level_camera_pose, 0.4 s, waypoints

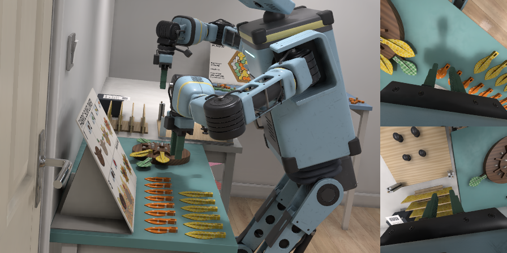R -62 385 2326, 0 100 0, 7 0 -100, 28. L 13 504 1806, -1 100 0, 39 1 -92, 29. Base. Camera 587, 2 22 97, 99 -11 0
R485596832500600500507500400028 L503626701499600500539501408029 B500500500

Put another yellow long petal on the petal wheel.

L522630672499600500509500400029
